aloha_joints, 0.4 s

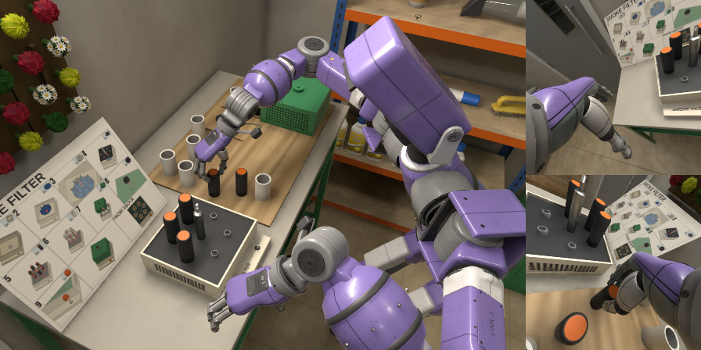R joints 135 60 -105 108 78 -51 30, 563 -206 92, 0 0 -100, 92 40 0, 29, tips 15 22 124, 24 66 126, 6 67 125, -10 40 66. L joints 124 68 -69 120 74 -87 50, 504 253 202, 0 0 -100, -100 0 0, 96, tips 15 12 123, 21 -106 124, 4 -106 125, -13 -107 122. Torso joints 365. Base. Camera 536 566 882, -11 -69 -72, -99 11 4
[2.162, 1.183, -1.207, 2.093, 1.287, -1.510, 0.878, 1.00, 0.015, 0.012, 0.123, 0.021, -0.106, 0.124, 0.004, -0.106, 0.125, -0.013, -0.107, 0.122, 2.348, 1.051, -1.838, 1.881, 1.357, -0.893, 0.524, 0.31, 0.015, 0.022, 0.124, 0.024, 0.066, 0.126, 0.006, 0.067, 0.125, -0.010, 0.040, 0.066, 0.365, 0.000, 0.000, 0.000]

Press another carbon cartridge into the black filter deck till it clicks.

[2.162, 1.183, -1.207, 2.093, 1.287, -1.510, 0.879, 1.00, 0.015, 0.012, 0.123, 0.021, -0.106, 0.124, 0.004, -0.106, 0.125, -0.013, -0.107, 0.122, 2.392, 1.050, -1.799, 1.873, 1.418, -0.956, 0.494, 0.14, 0.017, 0.042, 0.119, 0.023, 0.055, 0.123, 0.006, 0.058, 0.122, -0.010, 0.040, 0.061, 0.365, 0.000, 0.000, 0.000]
